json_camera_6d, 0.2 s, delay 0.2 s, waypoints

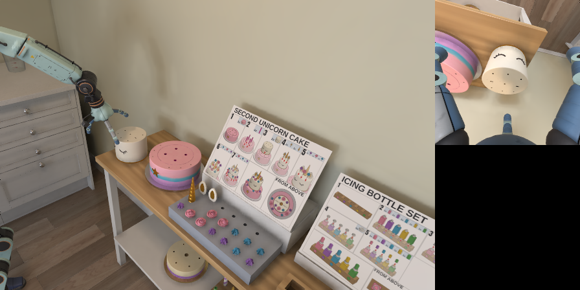R -468 -62 1362, 14 70 70, -49 -56 66, 142, tips 0 -102 133, 88 51 134, -89 51 134. Base. Camera 845, 8 -84 -54
{"arm": {"position": [-0.468, -0.062, 1.362], "rotation": [-0.860, 0.437, -0.265, -0.491, -0.564, 0.663], "gripper": 0.142, "thumb": [0.000, -0.102, 0.133], "index": [0.088, 0.051, 0.134], "middle": [-0.089, 0.051, 0.134]}, "base": [0.000, 0.000, 0.000]}

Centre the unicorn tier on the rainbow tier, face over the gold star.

{"arm": {"position": [-0.428, -0.077, 1.355], "rotation": [-0.836, 0.310, -0.453, -0.548, -0.520, 0.656], "gripper": 0.142, "thumb": [0.000, -0.102, 0.132], "index": [0.089, 0.051, 0.134], "middle": [-0.089, 0.051, 0.134]}, "base": [0.000, 0.000, 0.000]}
